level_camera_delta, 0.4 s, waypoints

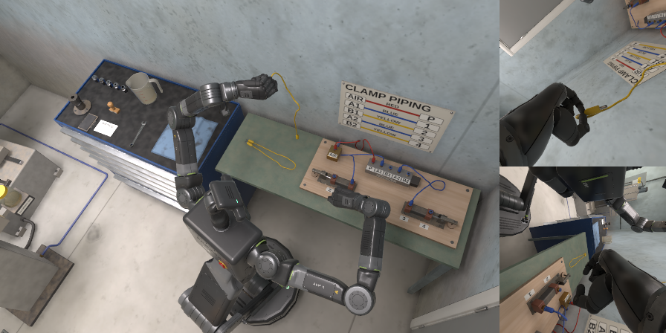R 143 1377 565, 7 79 61, -99 0 12, 11, tips 18 28 106, 17 66 108, 7 44 74, -10 40 66, -21 39 60. L -79 961 848, 67 9 74, -74 0 67, 0, tips 17 -38 106, 19 -51 108, 6 -45 62, -10 -43 56, -22 -42 50. Base. Camera 1594, -15 87 46, 99 16 0

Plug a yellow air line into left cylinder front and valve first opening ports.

R500500500500500500501t500500500i500501500m500500500r500500499l501500499 L500500500t501489494i502511493m500501501r500500500l501501501 B500500500
